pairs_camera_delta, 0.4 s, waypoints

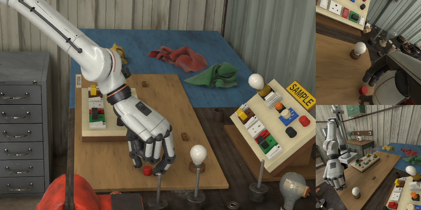R -25 155 1384, -6 91 42, 92 22 -34, 35, tips 21 38 177, 34 94 178, 9 94 178, -14 57 93, -30 55 84. Base. Camera 755, 6 -91 -41

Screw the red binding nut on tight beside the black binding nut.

position x=-1 y=+10 z=+4 rotation rx=-0.3 ry=+0.1 rz=-0.3 grip=-1 thumb thumb_x=-1 thumb_y=+0 thumb_z=-1 index index_x=+0 index_y=+1 index_z=+0 ring ring_x=+0 ring_y=-1 ring_z=-1 little little_x=+0 little_y=+0 little_z=+0 | base forward=+0 left=+0 turn_left=+0.0
